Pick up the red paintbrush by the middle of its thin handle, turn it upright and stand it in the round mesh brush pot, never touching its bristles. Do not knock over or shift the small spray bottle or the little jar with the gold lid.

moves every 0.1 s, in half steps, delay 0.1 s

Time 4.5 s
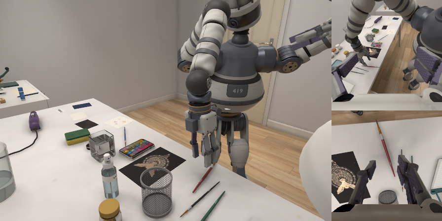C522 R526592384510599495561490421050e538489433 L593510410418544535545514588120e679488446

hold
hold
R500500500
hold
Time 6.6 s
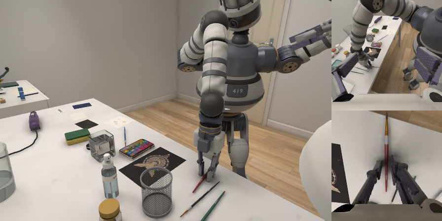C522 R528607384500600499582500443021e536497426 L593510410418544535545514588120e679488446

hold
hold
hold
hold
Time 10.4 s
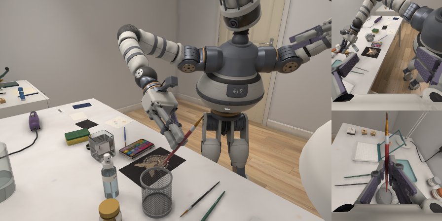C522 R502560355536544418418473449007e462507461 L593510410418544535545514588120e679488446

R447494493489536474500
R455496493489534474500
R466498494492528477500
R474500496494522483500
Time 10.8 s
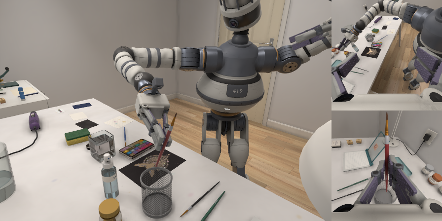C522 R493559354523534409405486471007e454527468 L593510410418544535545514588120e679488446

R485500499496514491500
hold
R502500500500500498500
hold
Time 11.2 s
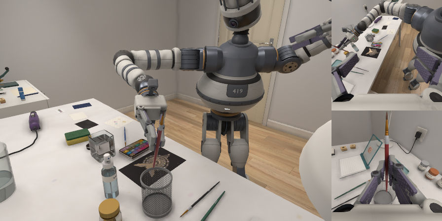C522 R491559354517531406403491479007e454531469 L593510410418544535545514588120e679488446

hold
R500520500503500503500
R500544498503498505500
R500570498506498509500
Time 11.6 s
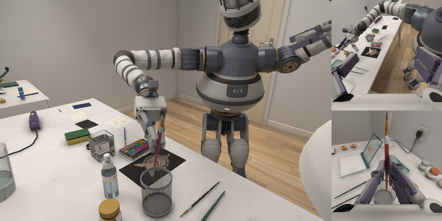C522 R491562354517532407403491479007e454531469 L593510410418544535545514588120e679488446

R501582498509496510500
R501586498510496514500
R505580497509496512500
R503562497506498509500
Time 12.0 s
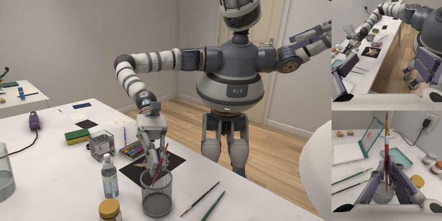C522 R491577353517538409404484476007e455535465 L593510410418544535545514588120e679488446

R502544500
R500526500502500501500
R500516502
hold
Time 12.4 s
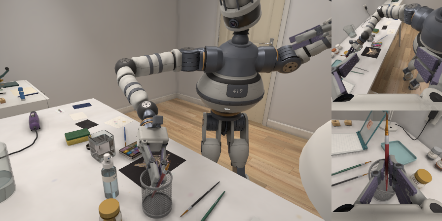C522 R491585353517540410405483475007e456538463 L593510410418544535545514588120e679488446

R500502500
hold
hold
R500500500500500500510
R500500500500500500506
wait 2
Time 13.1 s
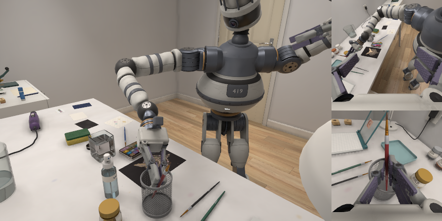C522 R491586353517541410405483475007e456538462 L593510410418544535545514588120e679488446

hold
hold
R500494506
R498484517
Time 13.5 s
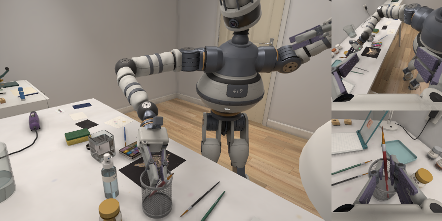C522 R491586353517541410405483475014e456538462 L593510410418544535545514588120e679488446

R494468532
R491454546502500500500
R488444559507504496540
R484440570514508490540
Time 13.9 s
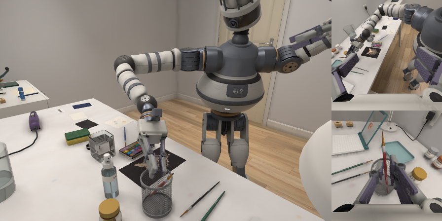C522 R490581358516541410405483475014e454535468 L593510410418544535545514588120e679488445

R486440576521510485540
R487440580523508484540
R490444575521506486540
R491454564516504490540
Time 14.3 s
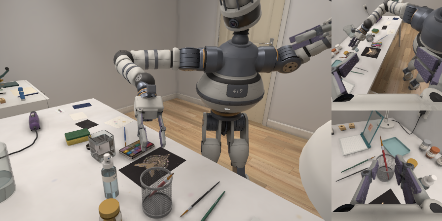C522 R487569373514550414402493480051e451532483 L593510410418544535545514588120e679488445

R494470543511504493540
R499486521505502497540
R499496504504500499540
R500500500502500500526
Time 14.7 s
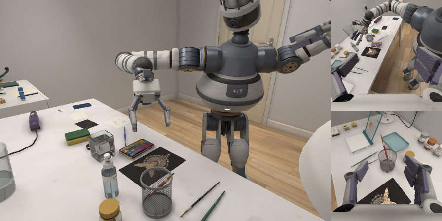C522 R486562382515555418402500482094e451534492 L593510410418544535545514588120e679488445

hold
hold
hold
hold
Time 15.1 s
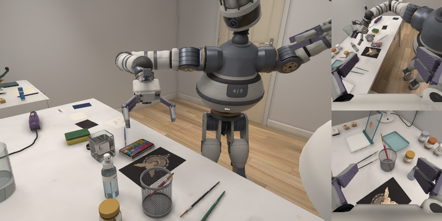C522 R486562382515556419402500482120e451534491 L593510410418544535545514588120e679488445

hold
hold
hold
hold
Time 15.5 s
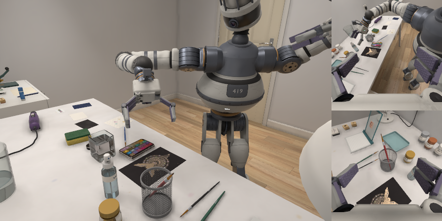C522 R486562382515556418402500482120e451534491 L593510410418544535545514588120e679488446

hold
hold
hold
hold
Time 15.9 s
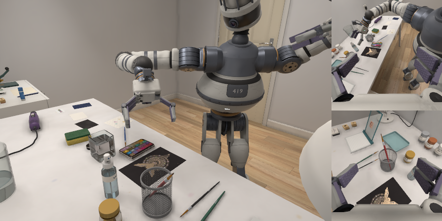C522 R486562382515556418402500482120e451534491 L593510410418544535545514588120e679488446

done
